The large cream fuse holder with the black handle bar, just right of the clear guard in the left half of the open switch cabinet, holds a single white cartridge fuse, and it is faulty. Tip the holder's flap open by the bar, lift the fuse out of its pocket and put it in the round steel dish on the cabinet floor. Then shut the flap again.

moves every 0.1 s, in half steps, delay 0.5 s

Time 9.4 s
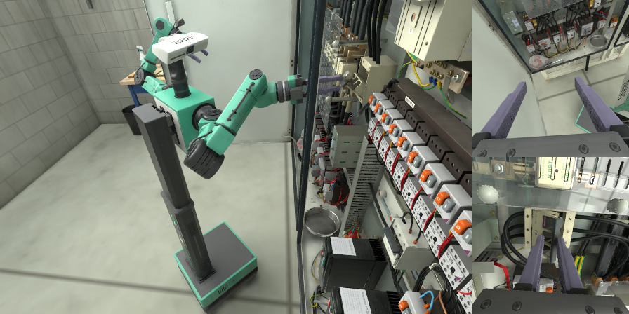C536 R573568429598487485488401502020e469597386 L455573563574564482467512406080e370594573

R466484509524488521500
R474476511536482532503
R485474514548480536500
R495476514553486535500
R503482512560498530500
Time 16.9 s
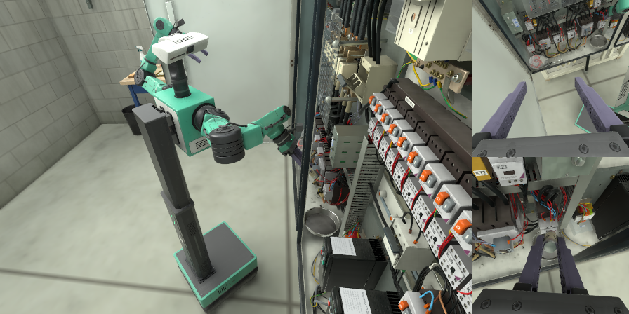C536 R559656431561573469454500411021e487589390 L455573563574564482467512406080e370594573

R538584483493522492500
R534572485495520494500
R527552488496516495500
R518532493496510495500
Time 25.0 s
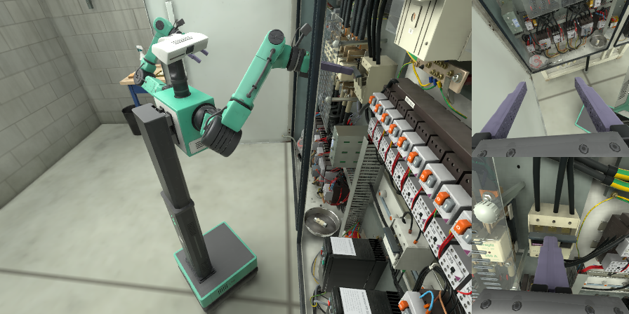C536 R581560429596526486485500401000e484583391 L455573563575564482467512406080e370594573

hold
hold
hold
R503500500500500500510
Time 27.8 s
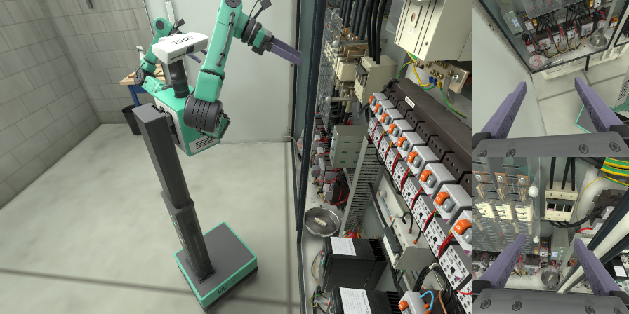C536 R545551439586550487485500401080e473568397 L455573563574564482467512406080e370594573

hold
hold
hold
hold
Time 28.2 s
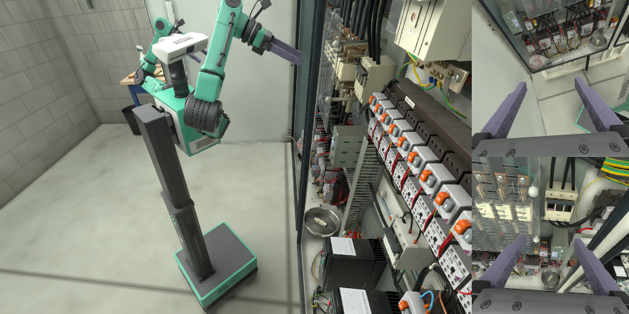C536 R545551439586550487485500401080e473568397 L455573563574564482467512406080e370594573

done
